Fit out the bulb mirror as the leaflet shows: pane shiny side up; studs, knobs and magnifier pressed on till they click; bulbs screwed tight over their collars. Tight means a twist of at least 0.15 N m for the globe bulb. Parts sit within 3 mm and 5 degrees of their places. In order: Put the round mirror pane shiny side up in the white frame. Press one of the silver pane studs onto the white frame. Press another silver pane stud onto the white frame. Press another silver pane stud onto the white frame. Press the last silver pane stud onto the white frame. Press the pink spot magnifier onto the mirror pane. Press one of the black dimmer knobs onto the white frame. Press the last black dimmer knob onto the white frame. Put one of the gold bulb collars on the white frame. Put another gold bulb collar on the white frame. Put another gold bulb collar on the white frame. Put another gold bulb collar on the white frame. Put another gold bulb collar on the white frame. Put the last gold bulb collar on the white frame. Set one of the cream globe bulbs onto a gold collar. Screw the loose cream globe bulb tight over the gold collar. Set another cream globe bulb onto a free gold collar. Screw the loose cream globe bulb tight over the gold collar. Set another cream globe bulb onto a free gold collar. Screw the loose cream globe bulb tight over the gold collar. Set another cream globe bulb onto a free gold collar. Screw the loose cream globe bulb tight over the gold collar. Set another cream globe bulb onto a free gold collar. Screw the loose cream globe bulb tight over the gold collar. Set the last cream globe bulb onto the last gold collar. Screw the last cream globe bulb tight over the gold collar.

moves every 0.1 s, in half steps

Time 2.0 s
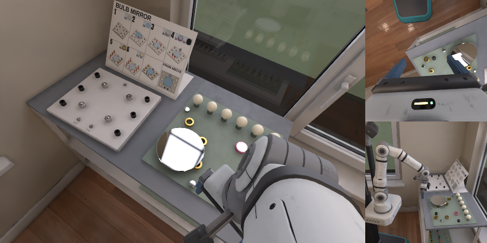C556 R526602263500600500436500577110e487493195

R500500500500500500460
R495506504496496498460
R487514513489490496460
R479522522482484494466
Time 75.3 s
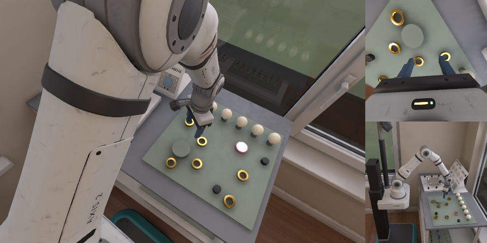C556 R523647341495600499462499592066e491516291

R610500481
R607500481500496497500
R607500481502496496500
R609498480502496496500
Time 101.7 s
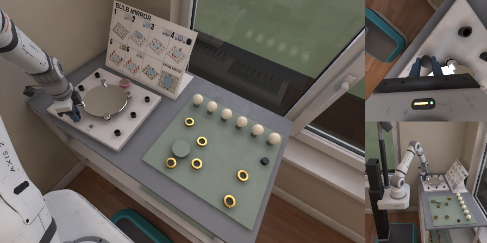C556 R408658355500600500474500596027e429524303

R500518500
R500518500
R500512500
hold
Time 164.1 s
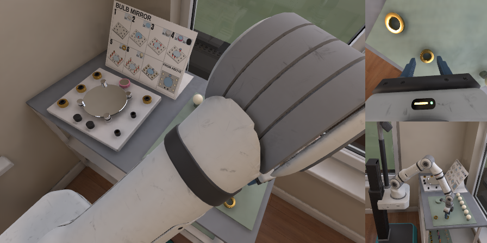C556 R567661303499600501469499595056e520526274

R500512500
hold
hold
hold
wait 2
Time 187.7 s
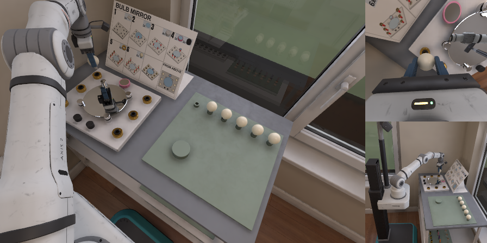C556 R412642417500600500534500406044e433565328

R492524503500490500500
R497512500
hold
hold
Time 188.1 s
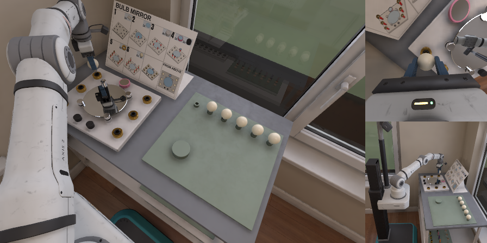C556 R411646418500600500539500408044e433568329

R500500500
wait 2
R500510500
R500518500
R498520501
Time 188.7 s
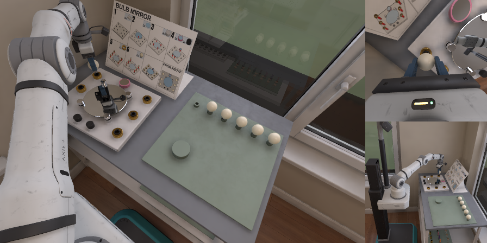C556 R411648418500600500539500408044e433569329

R498518501
R500516500
R500514500500508500500
R500508500501544502500
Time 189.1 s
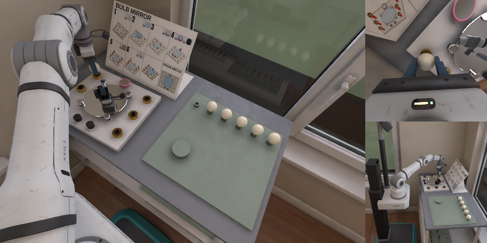C556 R411651418500600500537500407044e432571330

R500506500501582502500
R500506500500600500500
R500506500500606500500
R500506500500606500500
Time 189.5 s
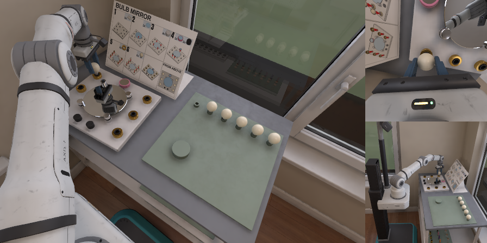C556 R411651418500600500471500404044e432571330

R500506500501606502500
R500506500501606502500
R500506500500606500500
R500506500500606500500
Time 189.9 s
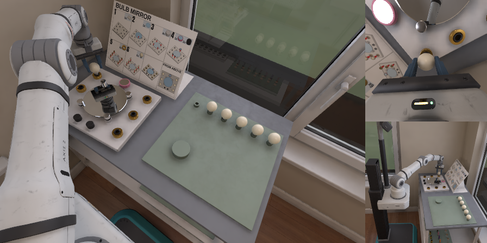C556 R411651418500600500418500443044e432570330

R500506500500608500500
R500506500498608501500
R500506500498606501500
R500506500501606502500
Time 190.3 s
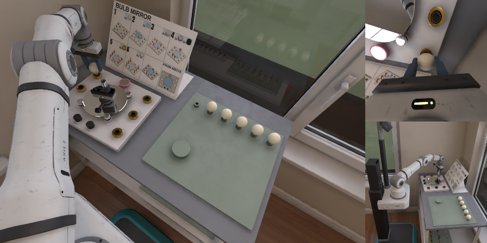C556 R411652418500600500401500517044e432571330

R500506500501606502500
R500506500500606503500
R500506500500606503500
R500506500501606502500
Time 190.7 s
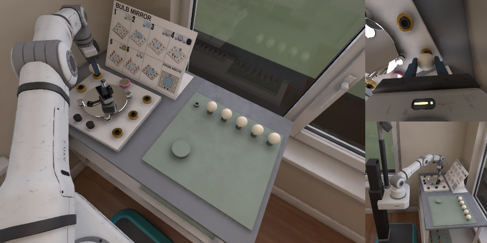C556 R411652418500600500449500586044e432571330

R500506500501606502500
R500506500501606502500
R500506500501608502500
R500506500501608502500
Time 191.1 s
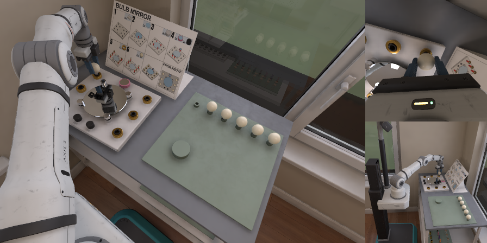C556 R411652418500600500524500597044e432571330

R500506500501606502500
R500506500500606500500
R500506500500600500514
R500504500500564500513
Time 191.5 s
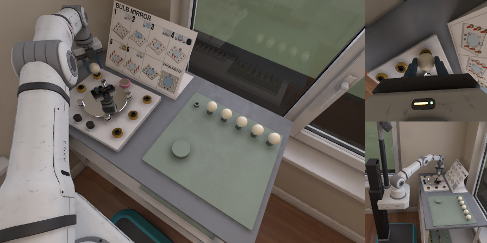C556 R411652418500600500584500554044e432570330

R500504500500526500500
hold
R500496500500492500500
R500498500500452500500
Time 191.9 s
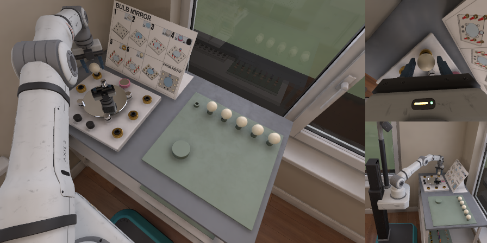C556 R411652418500600500589500546057e432571330

R500500500500412500500
R502500499502392499500
R500498500502388499500
R500498500499388498500
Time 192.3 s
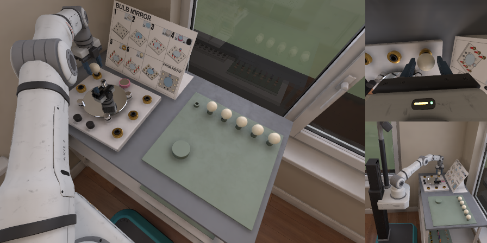C556 R411652418500600501536499593057e432570329

R499500498499388498500
R500500500500388500500
R500498500500386500500
R500500500500386500500
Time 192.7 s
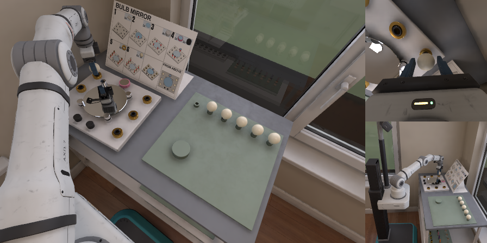C556 R411652418500600500465500594057e432571330

R500500500499388498500
R502500499500388497500
R499500498500388500500
R499500498500388500500
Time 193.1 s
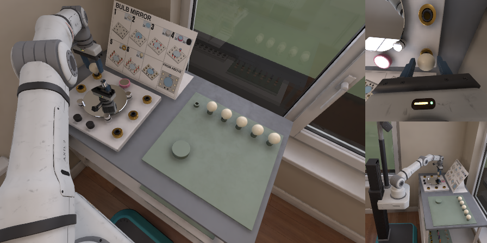C556 R411652418500600500404500528057e432571330

R500500500500388500500
R500500500500388500500
R500498500500388500500
R502498499502388499500
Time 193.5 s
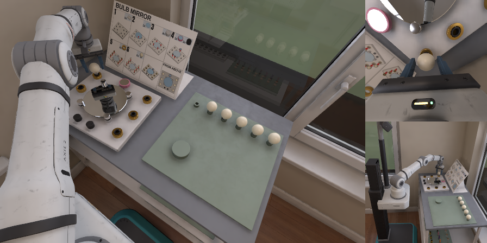C556 R411652418500600500410500457057e433571330

R500500500502386499500
R500500500500386497500
R500500500499388498500
R500498500500388500500
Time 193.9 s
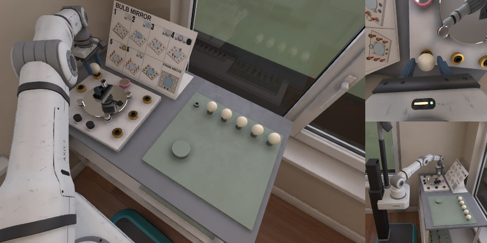C556 R411652418500600500471500404057e432571330

R500500500500388500500
R500500500502388499500
R500500500502388499500
R499498498500388500500
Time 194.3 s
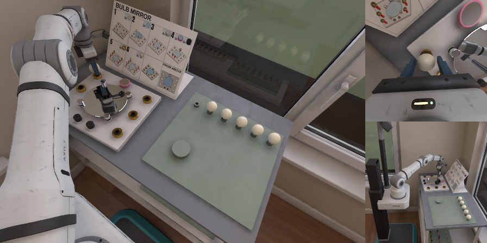C556 R411652418500600500559500419057e432570330

R500498500499388498500
R500500500499388498500
R500500500500394500460
R500500500500430500460
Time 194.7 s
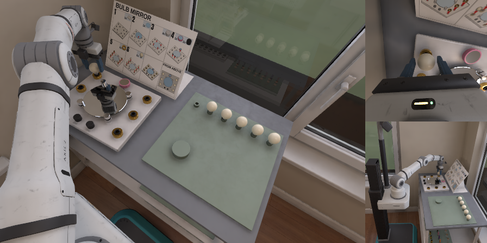C556 R411652418500600500599500487057e432571330

R500500500500470500460
R499500498500492500460
R500500500500498500460
R500500500500500500490
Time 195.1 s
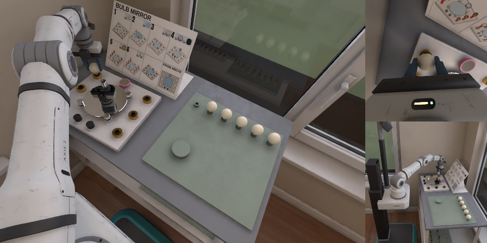C556 R411652418500600500600500501043e432571330

R500500500500500500490
R500500500500500500490
hold
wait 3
R502500499501546502500
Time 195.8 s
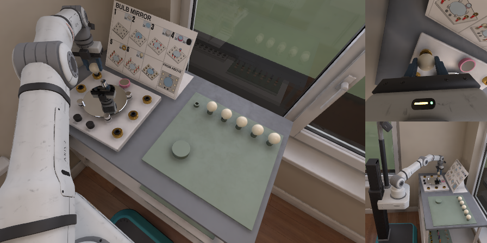C556 R411652418500600500600500498043e432571330

R502500499501592502500
R499500498500612500500
R499500498500614500500
R499500498501614502500
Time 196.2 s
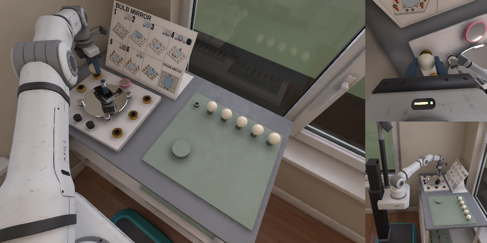C556 R411652418501600500567500426043e432571330

R499500498501614502500
R499500498501612502500
R500500500501612502500
R500500500501614502500
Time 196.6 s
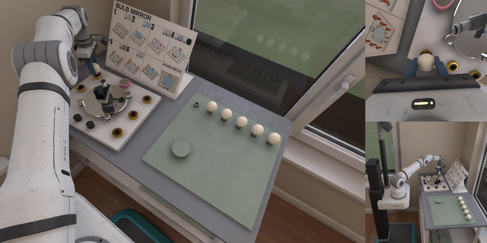C556 R411652418501600500501500400043e432571330

R498500501501614502500
R498500501501612502500
R498500501501612502500
R498500501501614502500
